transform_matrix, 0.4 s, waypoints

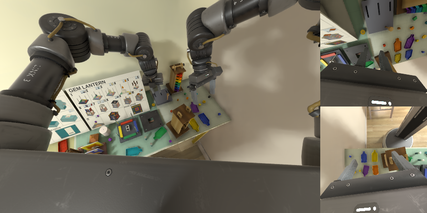R 433 -185 313, -40 -30 -87, -59 81 0, 100. L 559 49 190, -1 -18 -98, 0 -98 18, 32. Base. Camera 119 4 707, 53 3 -85, 5 -100 0
right matrix: -0.699 -0.591 -0.403 0.433 -0.512 0.807 -0.295 -0.185 0.500 0.000 -0.866 0.313; gripper: 0.100
left matrix: 1.000 0.001 -0.014 0.559 -0.001 -0.984 -0.177 0.049 -0.014 0.177 -0.984 0.190; gripper: 0.032
base: 0.000 0.000 0.000

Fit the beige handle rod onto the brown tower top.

right matrix: -0.699 -0.591 -0.404 0.433 -0.512 0.807 -0.295 -0.186 0.500 0.000 -0.866 0.313
left matrix: 0.836 0.549 -0.011 0.580 0.535 -0.819 -0.208 0.026 -0.123 0.168 -0.978 0.168
